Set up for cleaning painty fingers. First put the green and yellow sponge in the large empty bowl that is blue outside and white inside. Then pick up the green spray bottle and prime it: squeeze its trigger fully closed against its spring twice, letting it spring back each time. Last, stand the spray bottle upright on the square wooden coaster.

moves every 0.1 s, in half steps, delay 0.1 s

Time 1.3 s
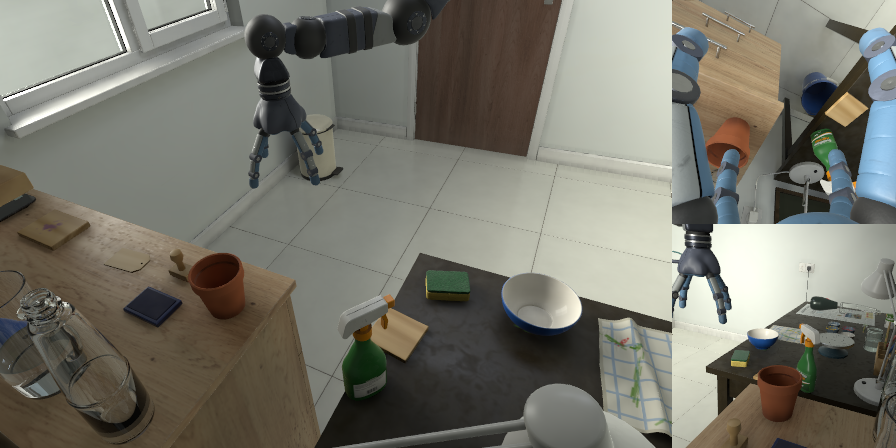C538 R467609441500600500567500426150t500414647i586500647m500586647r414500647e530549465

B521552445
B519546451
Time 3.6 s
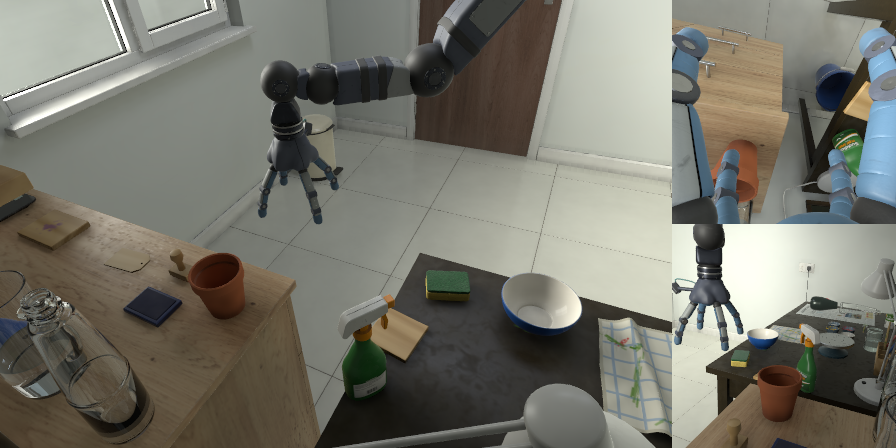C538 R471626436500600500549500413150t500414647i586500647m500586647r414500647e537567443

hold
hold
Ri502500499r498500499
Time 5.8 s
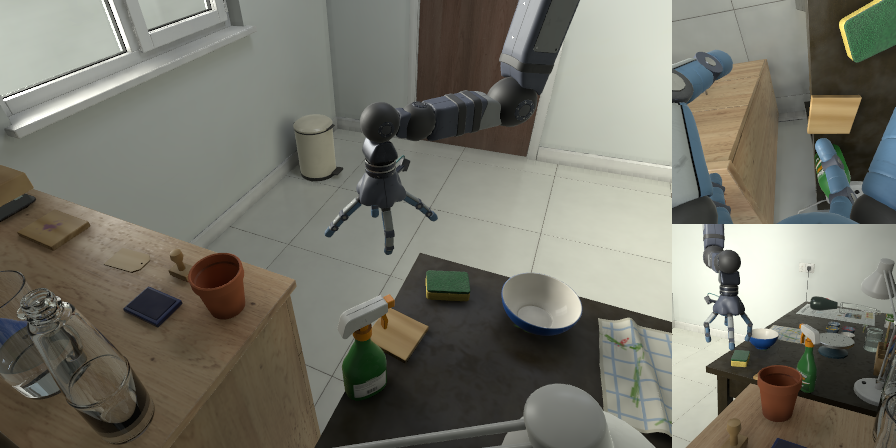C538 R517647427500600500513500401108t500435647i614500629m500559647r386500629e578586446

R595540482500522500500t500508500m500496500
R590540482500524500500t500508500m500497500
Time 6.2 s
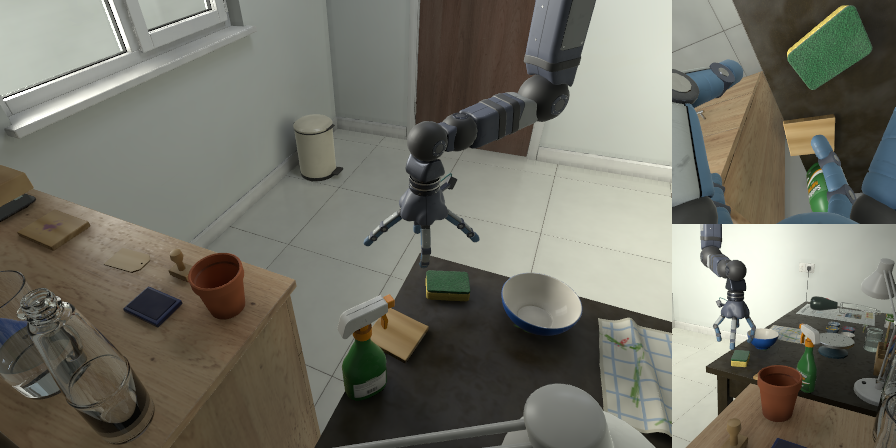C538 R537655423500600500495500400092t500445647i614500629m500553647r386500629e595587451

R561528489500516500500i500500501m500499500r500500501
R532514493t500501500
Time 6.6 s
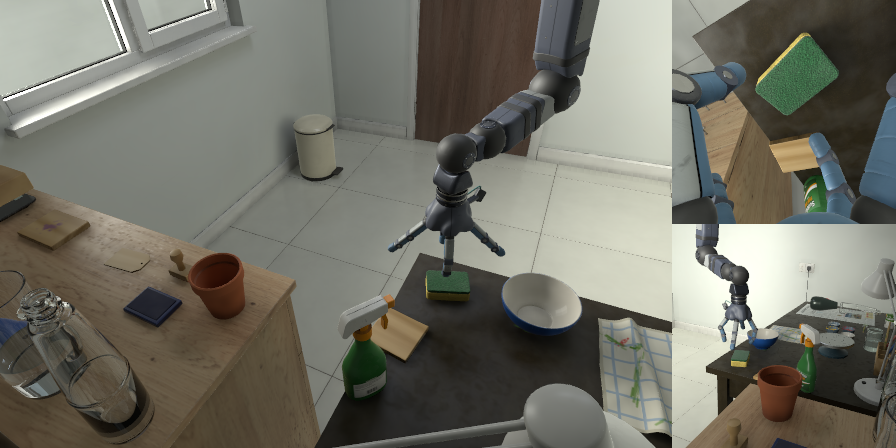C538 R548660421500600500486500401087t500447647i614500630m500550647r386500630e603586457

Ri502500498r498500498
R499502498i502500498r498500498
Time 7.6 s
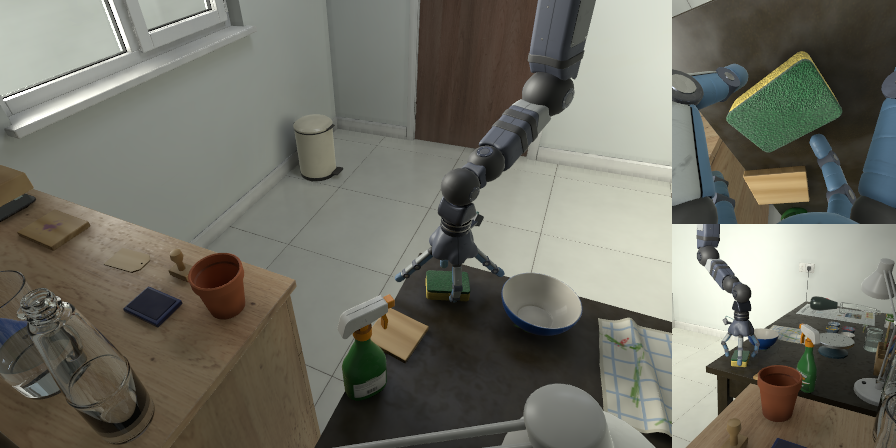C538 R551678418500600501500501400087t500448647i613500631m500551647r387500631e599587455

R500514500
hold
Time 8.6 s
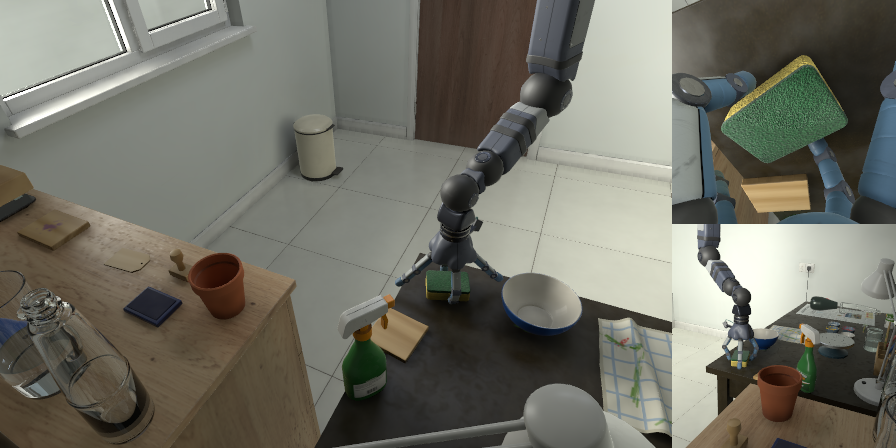C538 R551680418500600500500500400068t500458647i612500632m500542647r388500632e598587454

Rt500505499i502500498m500494499r498500498
Rt500509497i499500500m500488497r501500500
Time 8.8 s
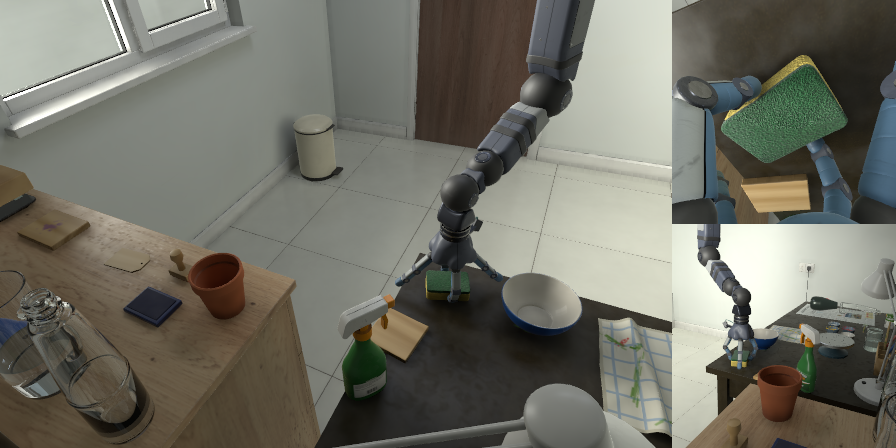C538 R551680418500600500500500400059t500463647i612500632m500538647r388500632e598587454

R500494500t500512496i496500503m500485495r504500503
R500464500i494500505r506500505
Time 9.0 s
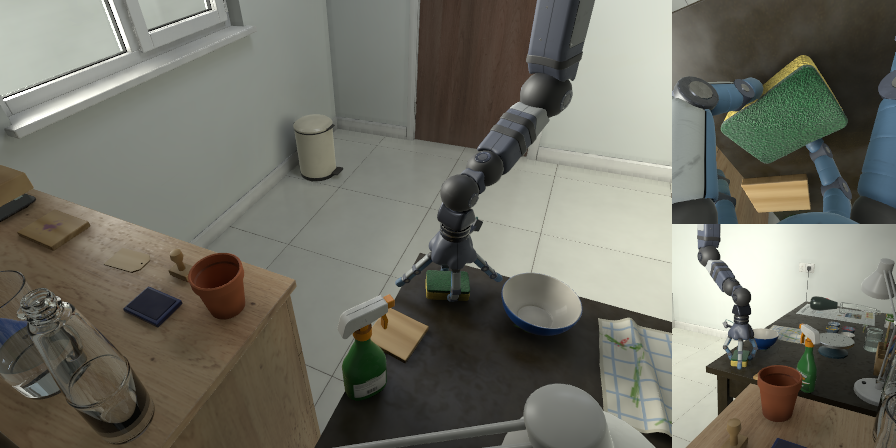C538 R551680418500600500500500400053t500465646i610500633m500535646r390500633e598587454

R501430497i495500504r505500504
R516414491500510500500t500507498i497500502m500490497r503500502
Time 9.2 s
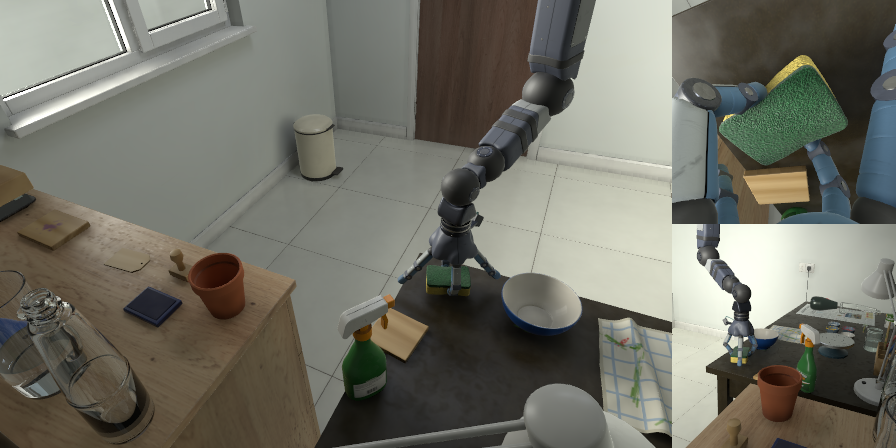C538 R551675418500600500500500400045t500469645i605500637m500530645r395500637e599587455

R533414481500520500500i497500502r503500502
R558436468499528498500
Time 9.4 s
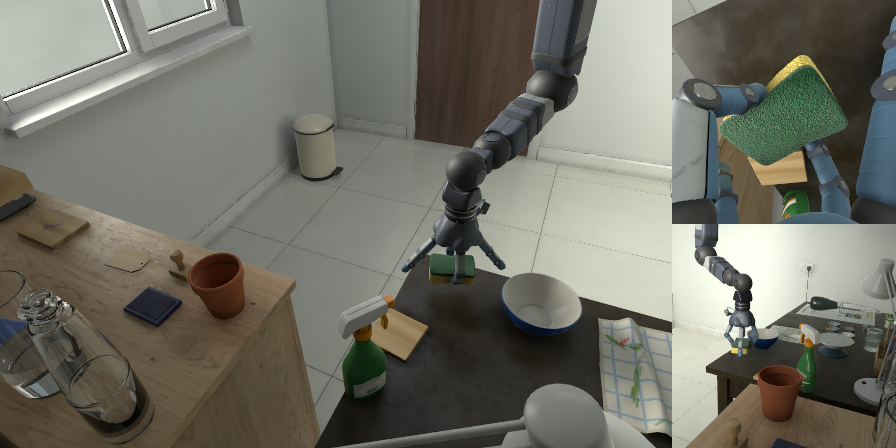C538 R553665417499600500495500400043t500470645i603500639m500529645r397500639e602586458

R577460456499532498500i497500502m500492498r503500502
R588476451500532500500t500504499m500494498
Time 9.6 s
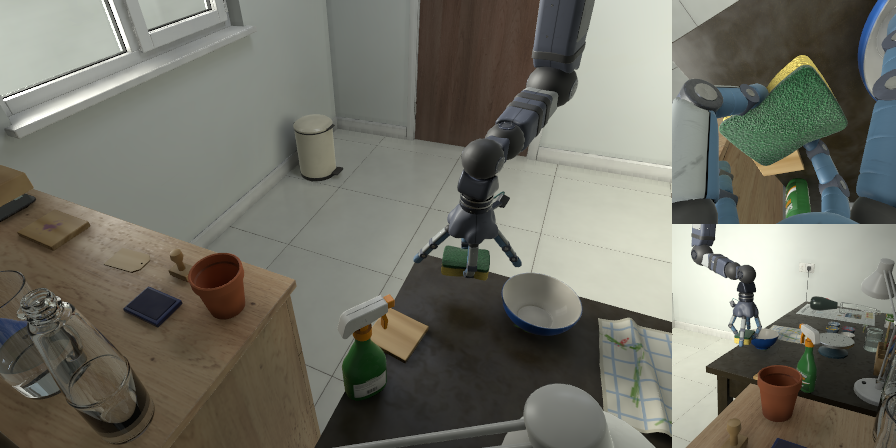C538 R560659413500600500484500401042t500471645i602500639m500529645r398500639e604585462

R591486449500532500500t500503500m500495499
R591490449500534500500i500500499m500497500r500500499
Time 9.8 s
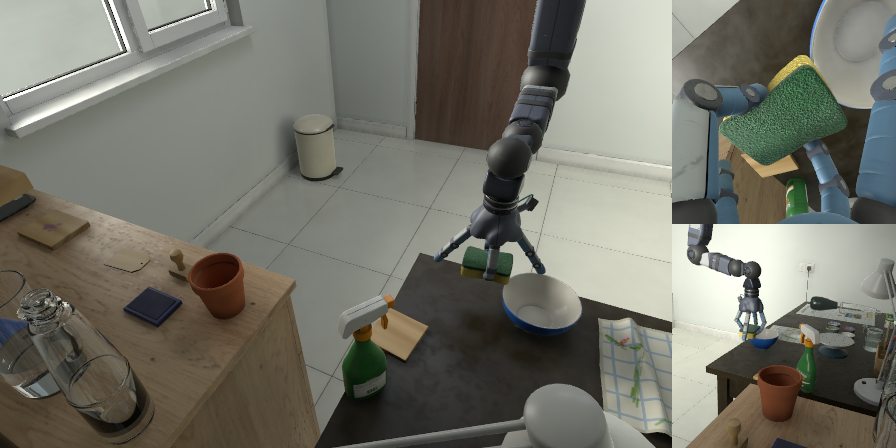C538 R570657407500600500472500404043t500470645i600500641m500529645r400500641e602585466

R587486449500532500500t500502500i502500498m500498500r498500498
R577484456500528500500i503500498m500498500r497500498
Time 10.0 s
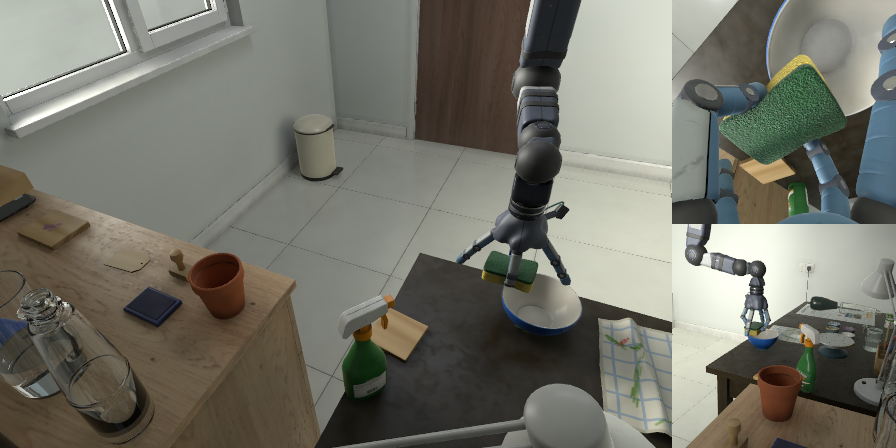C538 R580657402500600500460500408045t500469646i599500641m500530646r401500641e597585467

R560486463500522500500t500502500i502500499r498500499
R534490478500512500500i503500498m500498500r497500498
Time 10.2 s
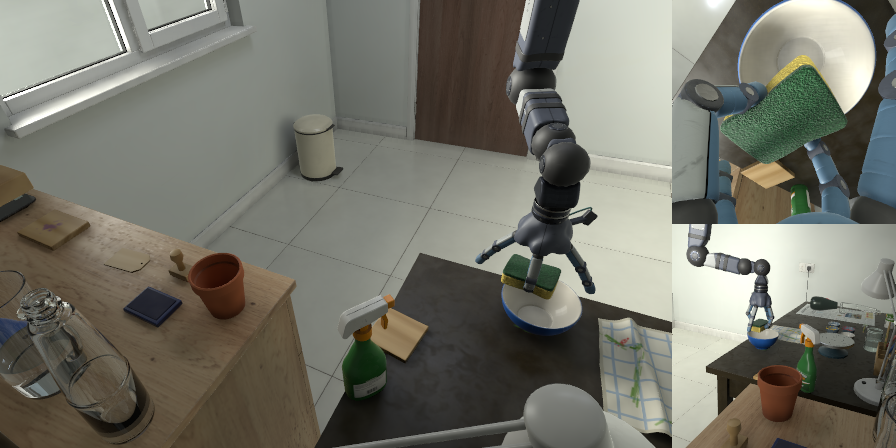C538 R588656398500600500452500413047t500469646i602500639m500532647r398500639e594586465

Ri504500497r496500497
Rt500502499i506500496r494500496
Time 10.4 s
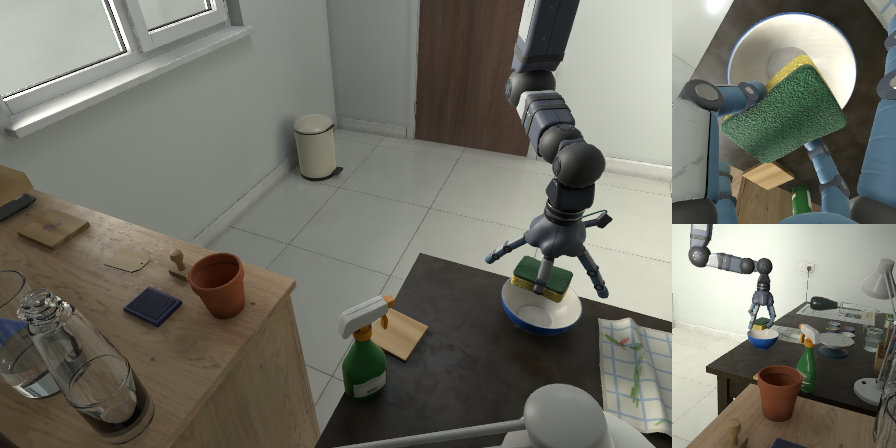C538 R590655396500600500449500414049t500468647i602500639m500533647r398500639e593586463

Ri506500496m500497499r494500496
R502504499i505500496r495500496
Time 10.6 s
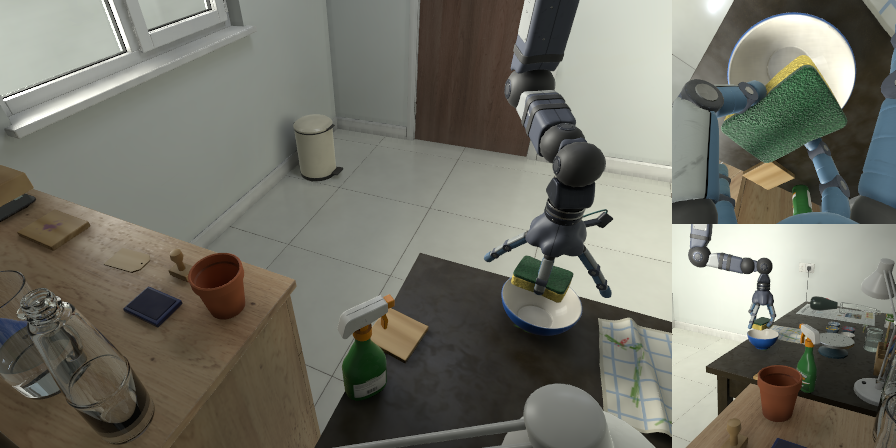C538 R590655396500600500449500414050t500468647i607500636m500533647r393500636e593586462

R503528492i504500496r496500496
R504550485i504500497r496500497
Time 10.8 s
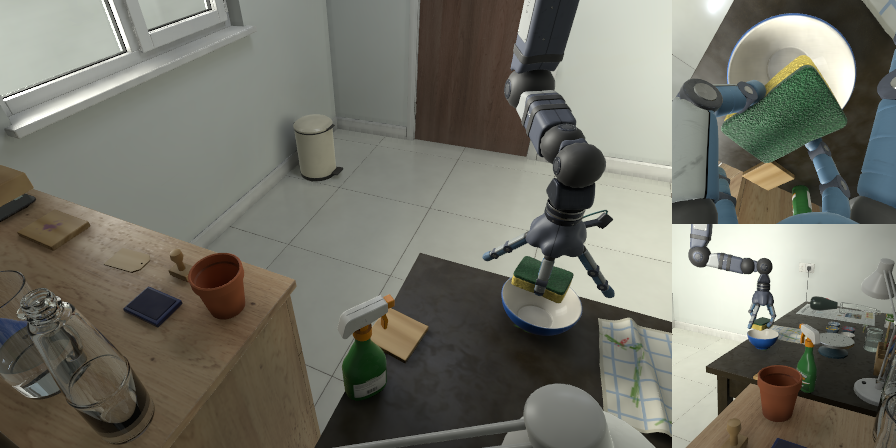C538 R590656396500600500449500414051t500467647i609500634m500534647r391500634e593586462

R503558488
R502556495
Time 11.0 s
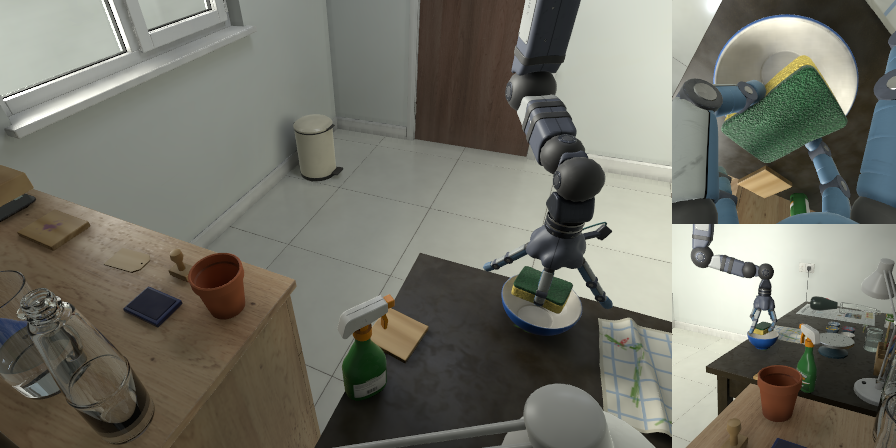C538 R591662394500600500449500414051t500467647i609500634m500534647r391500634e593586460

R500546500
R500534500
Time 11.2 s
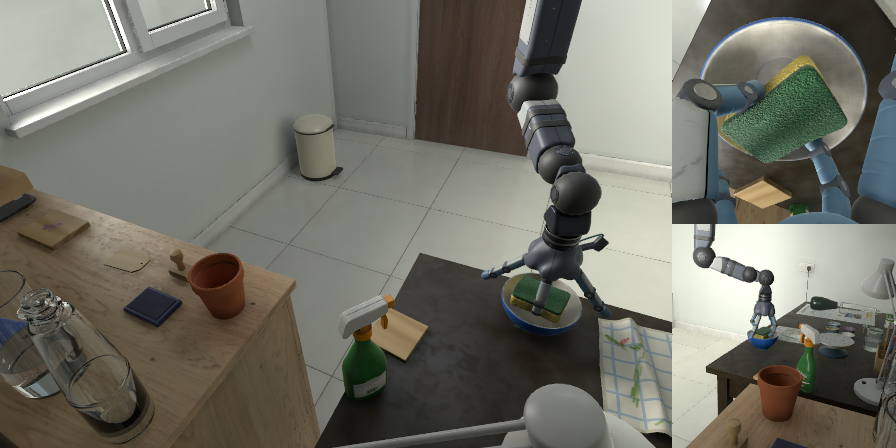C538 R591668394500600500449500414051t500467647i611500633m500534647r389500633e593587458

R501528502
R500524500
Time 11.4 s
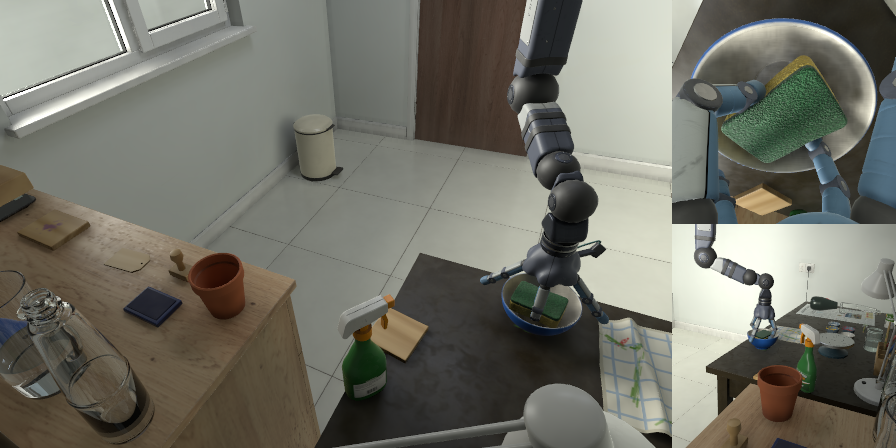C538 R591672394500600500449500414051t500467647i611500632m500534647r389500632e593587457

R500514500i502500498r498500498
hold
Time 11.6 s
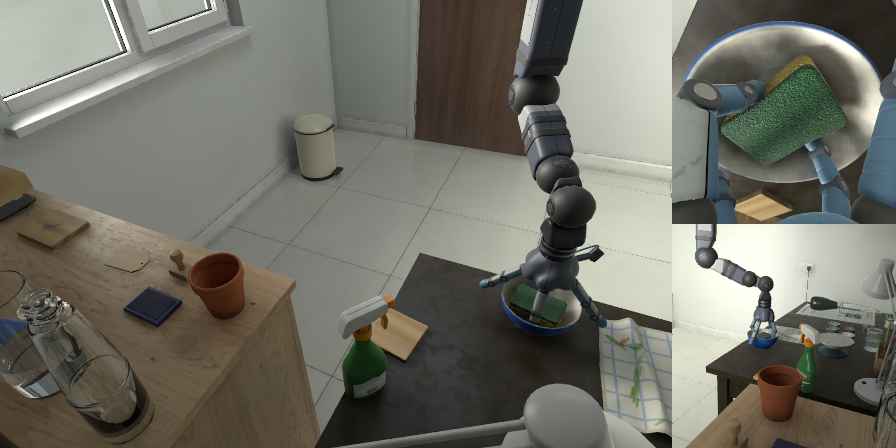C538 R591674394500600500449500414051t500467647i611500632m500534647r389500632e593587456

R500500500m500497499
hold
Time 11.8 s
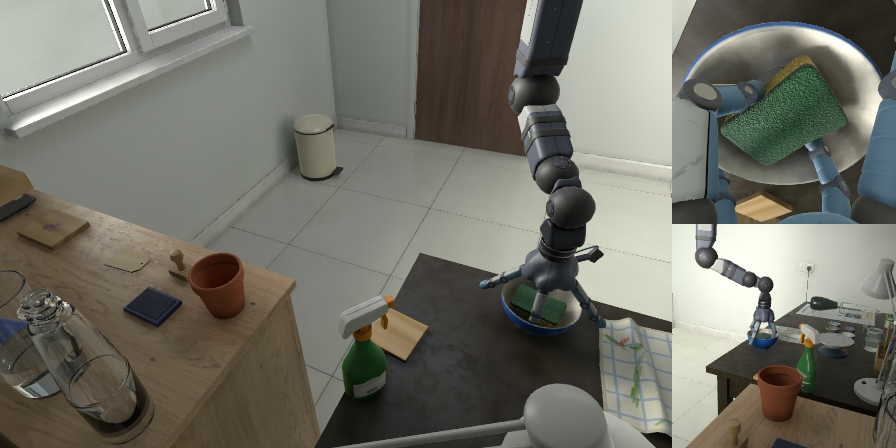C538 R591674394500600500449500414051t500467647i610500633m500535647r390500633e593587456

Rt500502500i504500496r496500496
R500498500t500494501m500505500
Rt500479501m500520500
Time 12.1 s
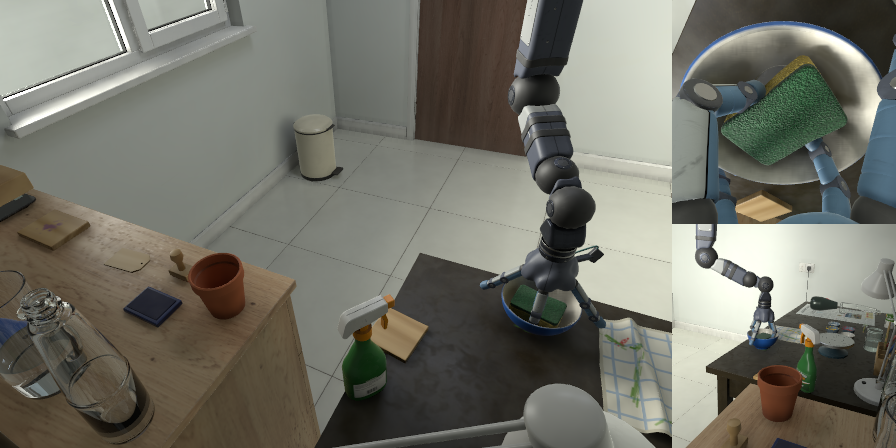C538 R591674394500600500449500414052t500467647i610500633m500535647r390500633e593587456

R500496500t500470499m500529499
R500488500t500473499m500526499
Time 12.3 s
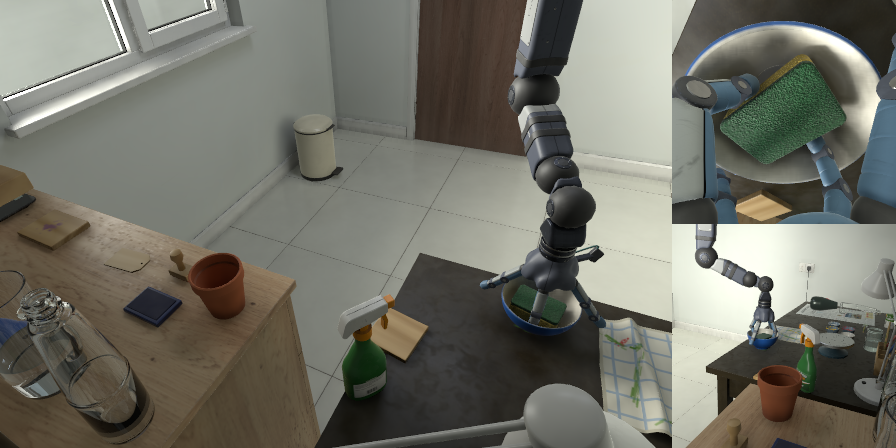C538 R591674394500600500449500414073t500455648i610500633m500544648r390500633e593587456

R499458498t500485498i504500496m500521498r496500496
R498426501t500485499m500521498
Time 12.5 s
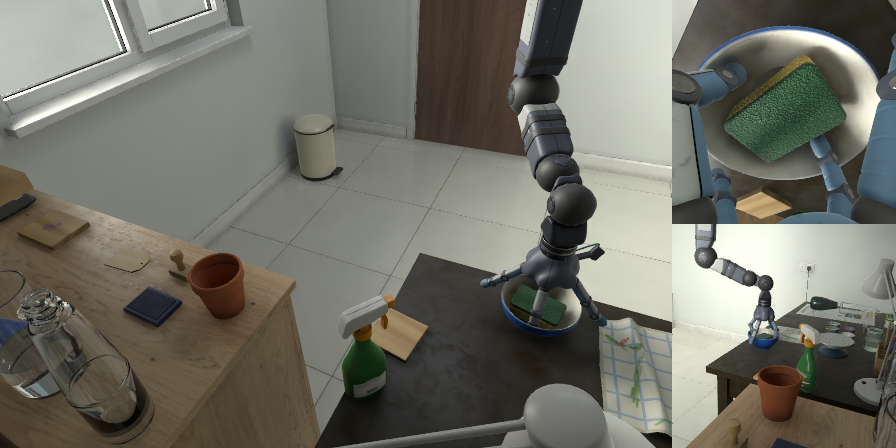C538 R591672393500600500449500414092t500445647i610500633m500553648r390500633e593587456

R490408498t500489498m500517497
R476404491500502500500t500497500m500504500
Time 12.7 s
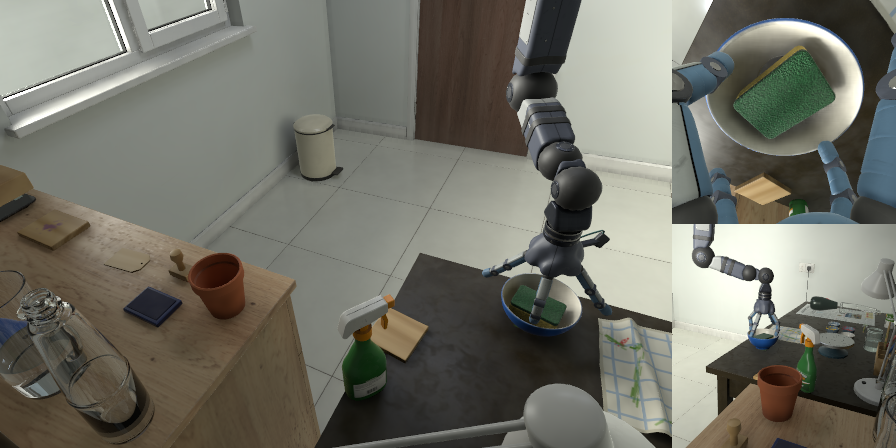C538 R591662394500600499449500414118t500434646i610500633m500568646r390500633e593586459

R456410484502508499500t500501500i504500496m500497500r496500496
R437420480502512499500
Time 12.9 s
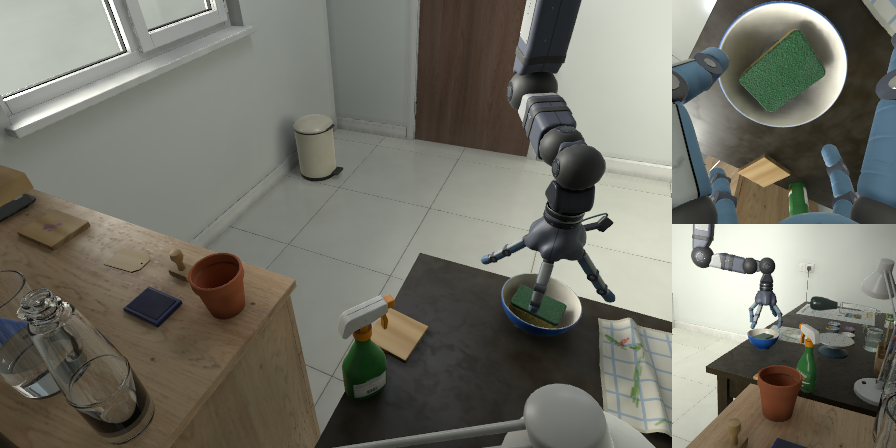C538 R587652392500600499448499415124t500431646i610500634m500571646r390500634e593586460

R423430473501516502500m500496500
R416440473501520502500
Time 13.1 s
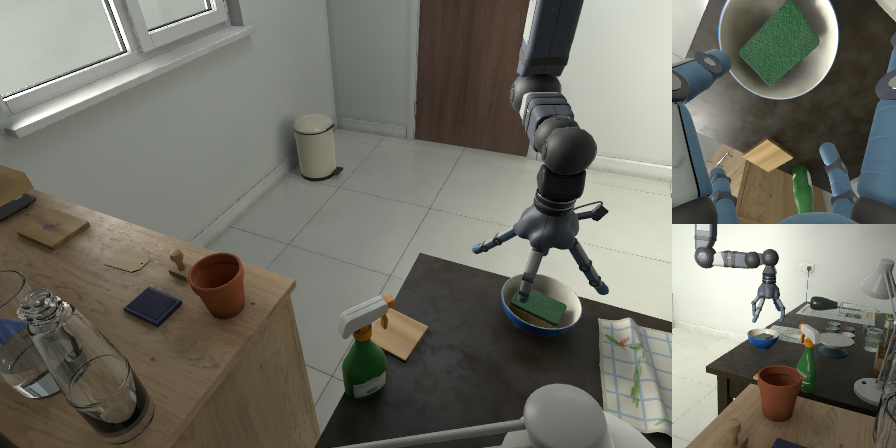C538 R580644390501600499443500418119t500433646i609500634m500568646r391500634e594587457

R413442471503522501500
R413442471501520502500i504500497m500499501r496500497
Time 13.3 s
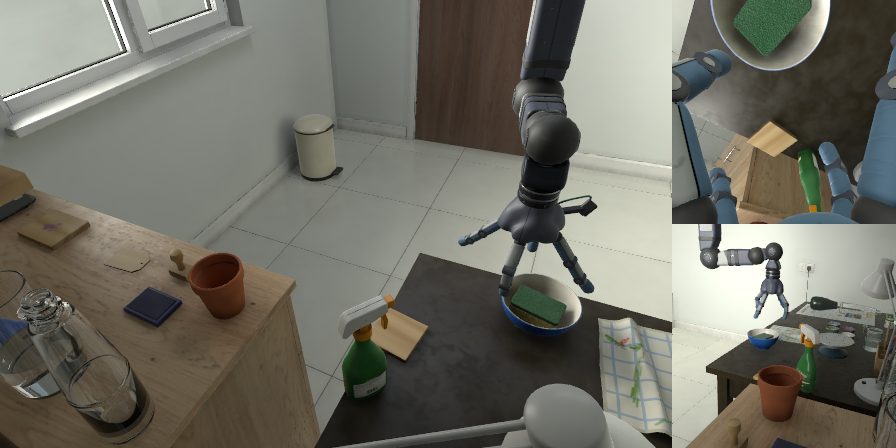C538 R571637387500600499437500422118t500433646i609500634m500567646r391500634e593587451

R413444471493520505500
R411448471488520507500
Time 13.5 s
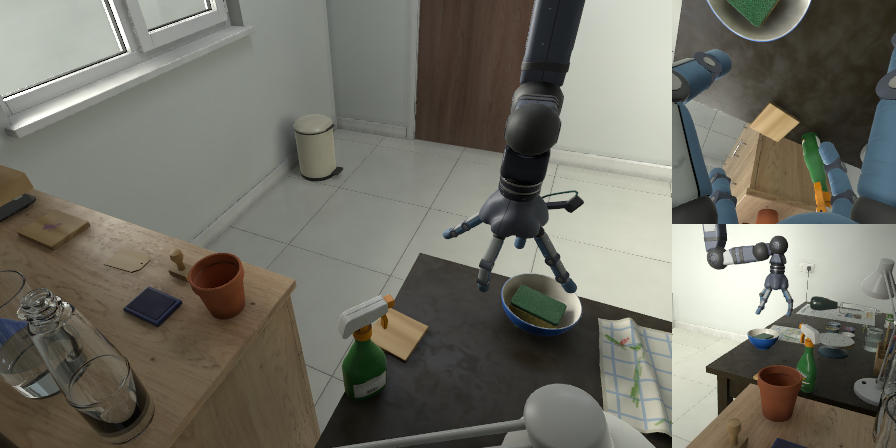C538 R561631383500600498431499427117t500433646i610500633m500567646r390500633e590587444

R408456470490520507500i504500496r496500496
R405466467493520505500
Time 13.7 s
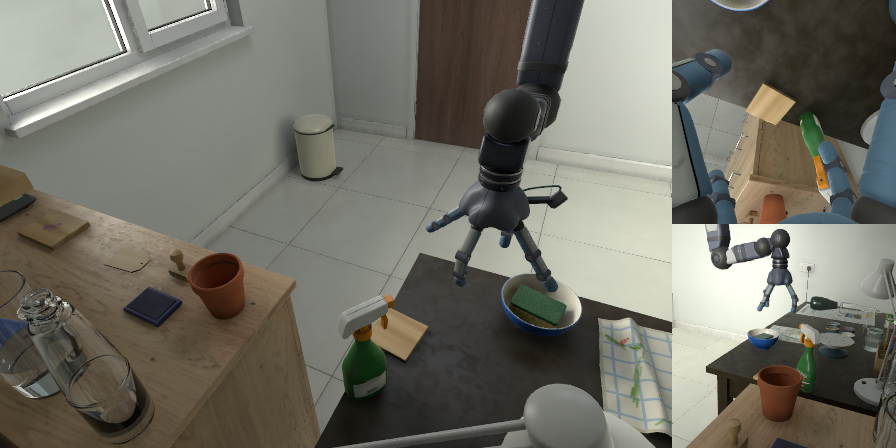C538 R551625380497600494426494433117t500433646i612500632m500566647r388500632e587586439

R402476466501520502500i504500497r496500497
R400486465505520498500
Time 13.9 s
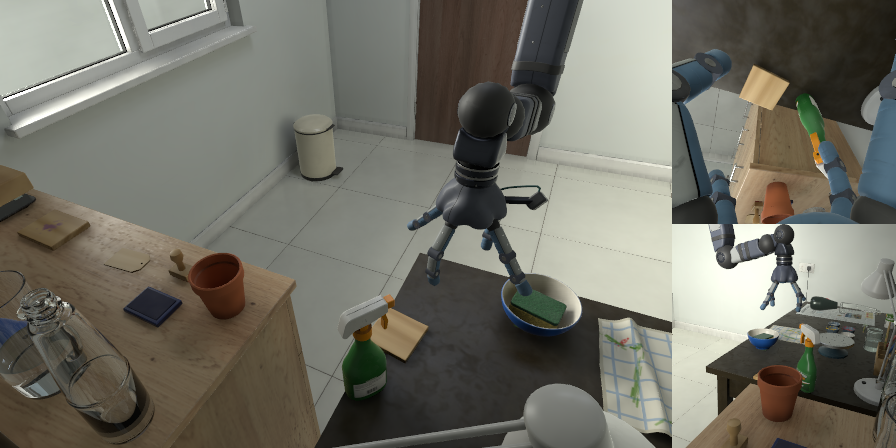C538 R541622376496600492421492439117t500433646i611500632m500566647r389500632e581585433

R399494464508520494500
R400498465510520493500i501500499r499500499
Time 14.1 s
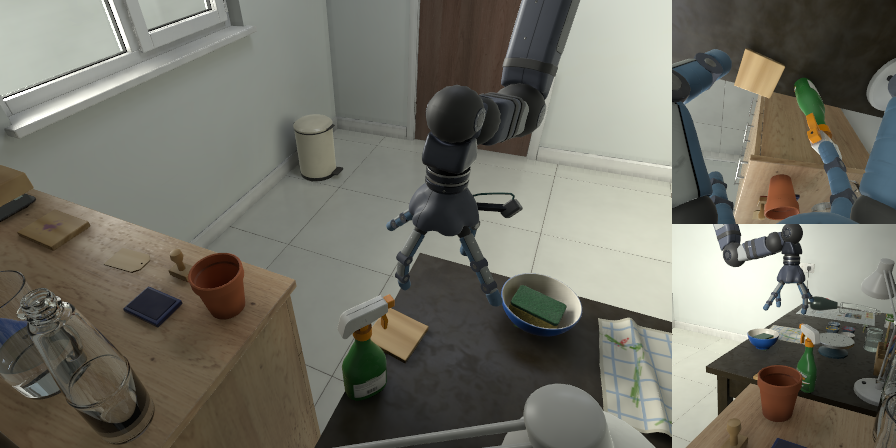C538 R530621373497600495416495445117t500433646i614500630m500566647r386500630e574581426

R400498465507518495500
R403500468504516498500
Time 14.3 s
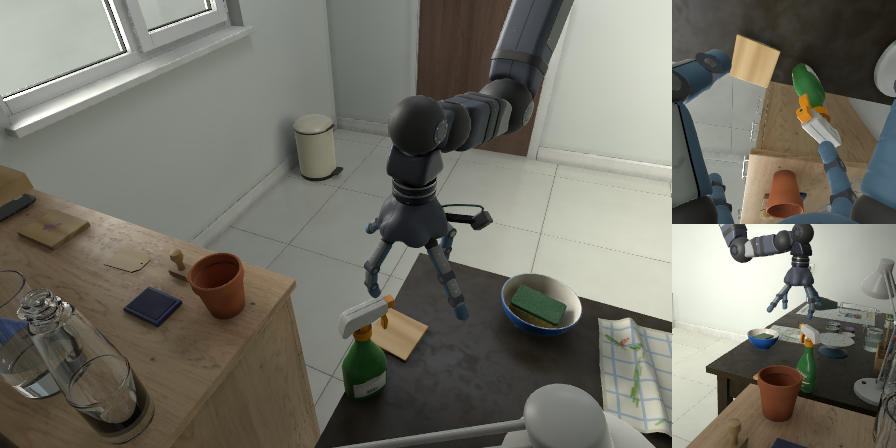C538 R518621369500600499413500452117t500433646i615500629m500566647r385500629e565576419

R418500473
R436500478
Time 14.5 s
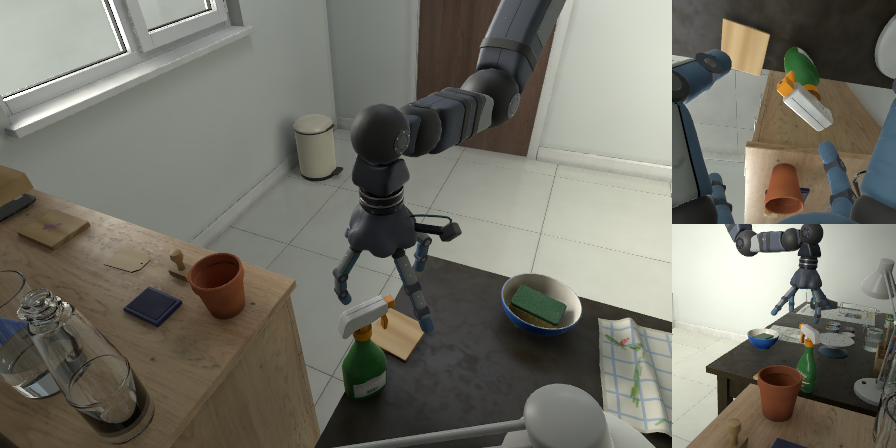C538 R508621365501600501410501456117t500433646i614500629m500566647r386500629e556569413

R467502488
R490500498
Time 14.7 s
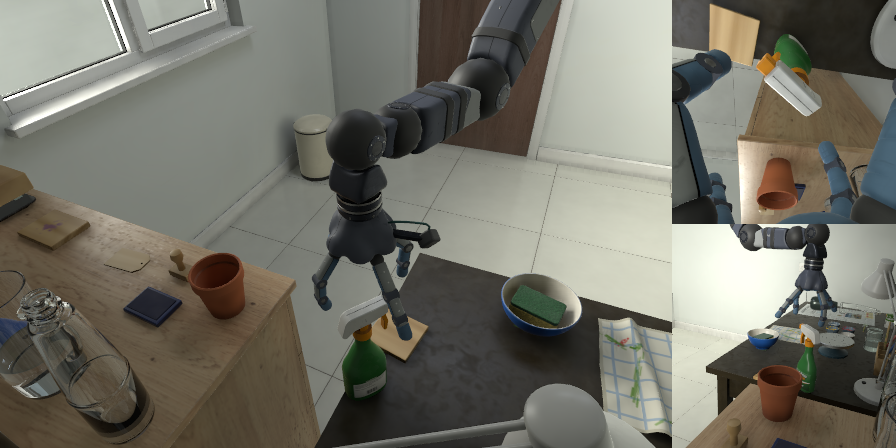C538 R502621363501600501410501456117t500433646i614500629m500566647r386500629e551564410

hold
hold
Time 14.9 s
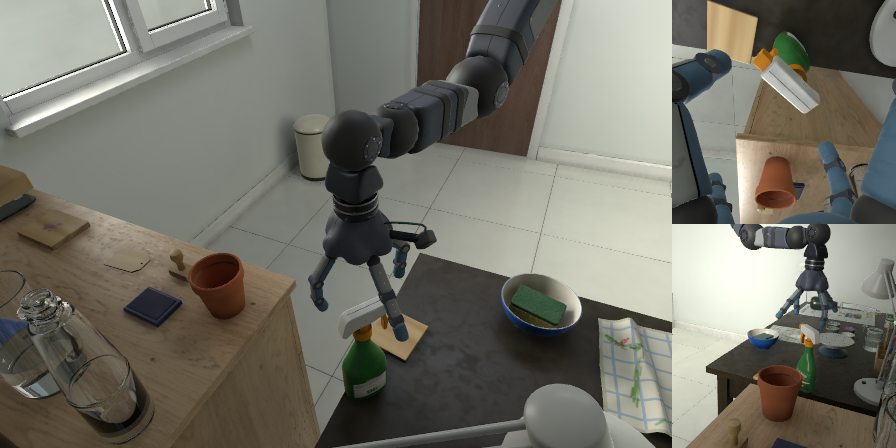C538 R502621363500600500410500456117t500433646i614500629m500566647r386500629e550563409

R509526490500502500500
R514552481
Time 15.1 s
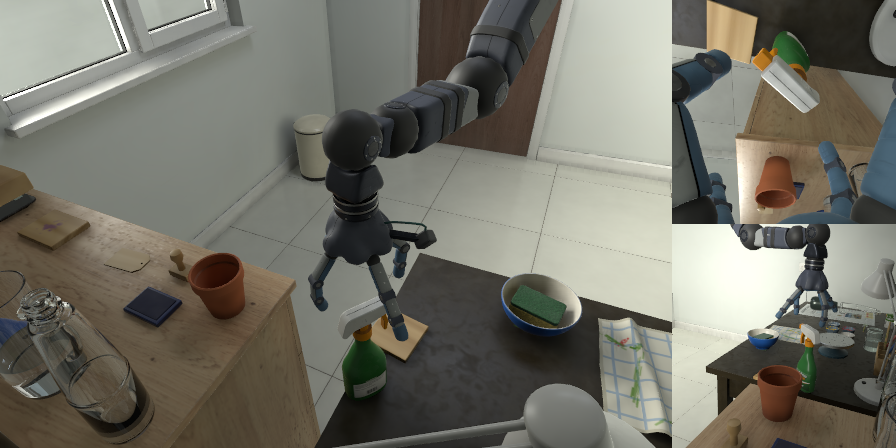C538 R502621363500600500410500457117t500433646i614500629m500566647r386500629e550563409

R511564486498502501500
R505564498
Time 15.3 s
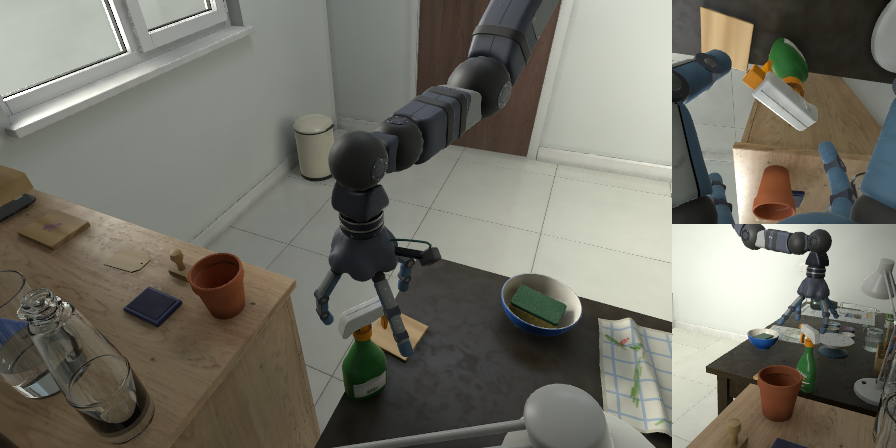C538 R503628361500600500410501457117t500433646i614500629m500566647r386500629e550563408

R505554502
R503542501
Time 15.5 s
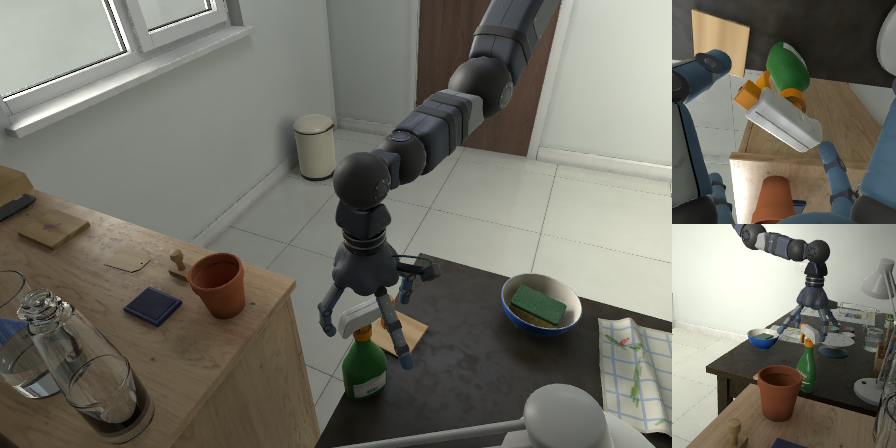C538 R504635361500600500409500458117t500433646i614500629m500566647r386500629e551563408

R501532502
R501524502
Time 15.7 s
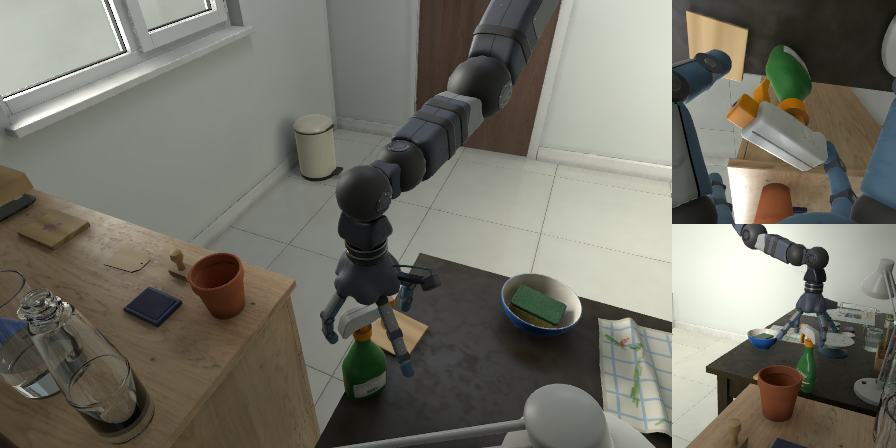C538 R504639361500600500409500458117t500433646i614500629m500566647r386500629e550563408

R500514500
hold
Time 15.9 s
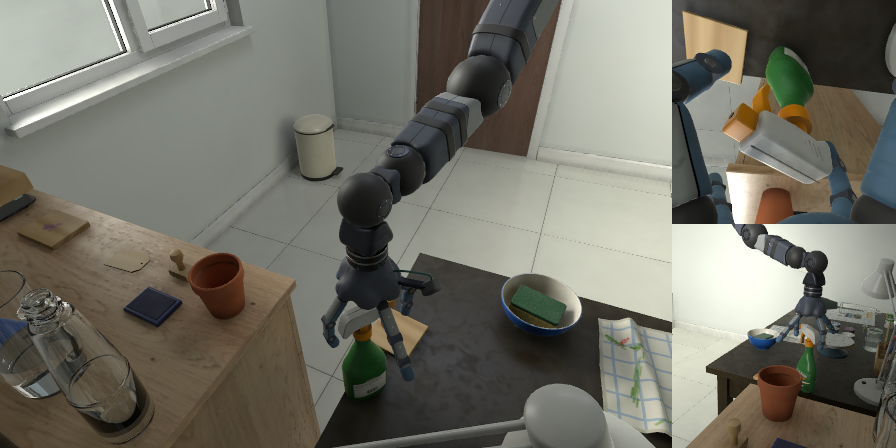C538 R504642361500600500409500458117t500433646i614500629m500566647r386500629e550562407

hold
hold
Rt500504501m500497500
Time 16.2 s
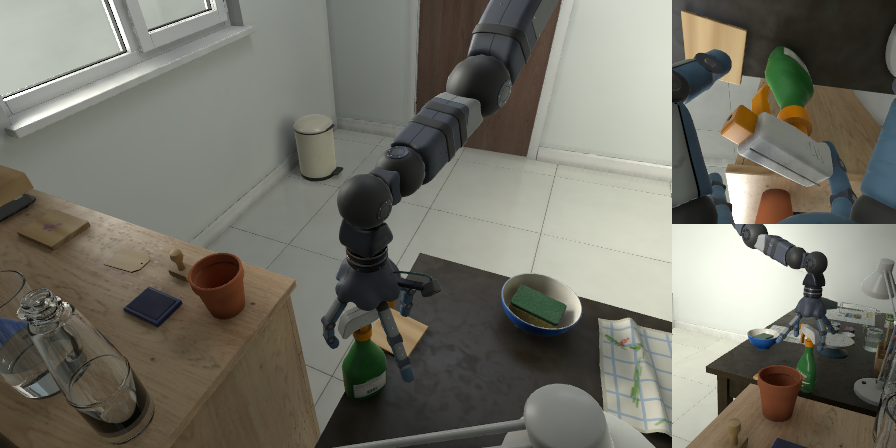C538 R504642361500600500409500458117t500433646i614500629m500566647r386500629e550562407

Rt500505501m500496500
Rt500505500m500496500
Rm500496500
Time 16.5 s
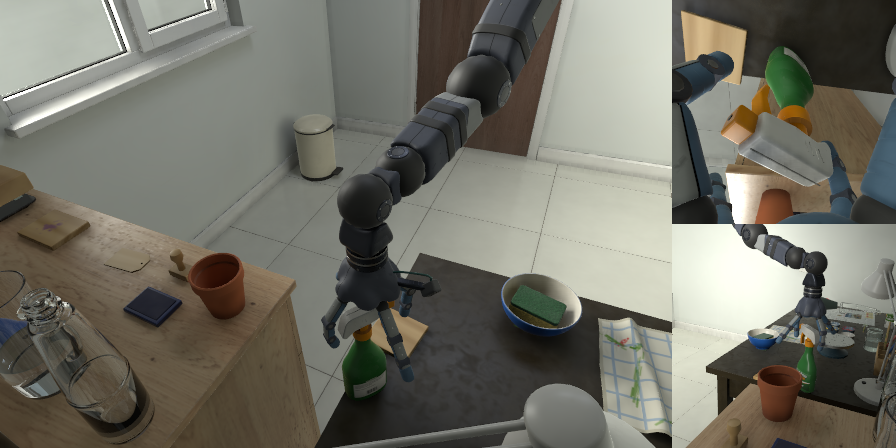C538 R504642361500600500409500458112t500436647i614500629m500564647r386500629e550562407

Rm500496500
Rt500501500m500496500
Rt500502500m500495500
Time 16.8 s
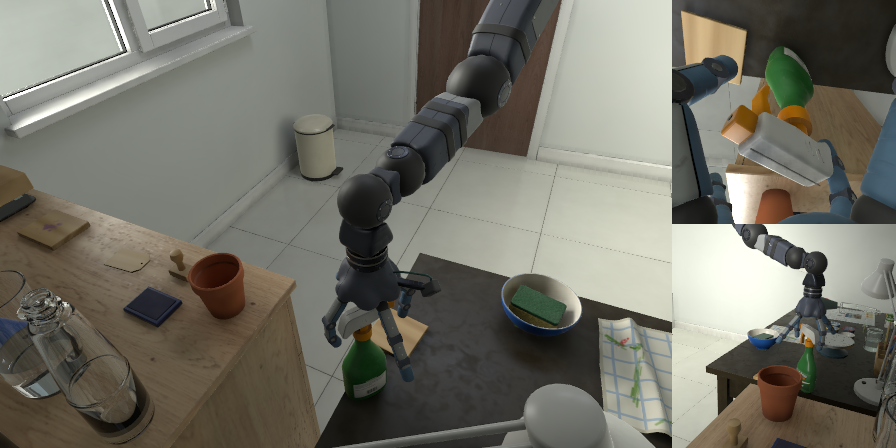C538 R504642361500600500409500458105t500439646i614500629m500560647r386500629e550562407

Rt500503500m500495500
Rt500503500m500495500
Rt500503500m500495500
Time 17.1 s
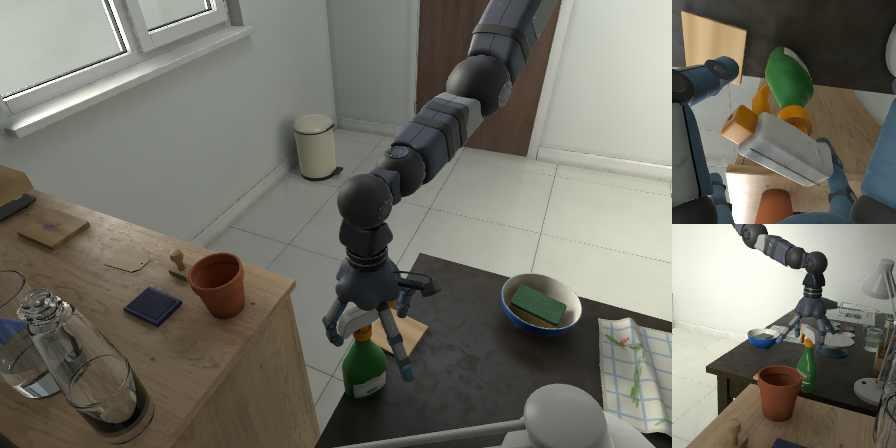C538 R504642361500600500409500458101t500441647i614500629m500557647r386500629e550562407

Rt500503500m500495500
Rt500503500m500500499
Rt500505500m500501500
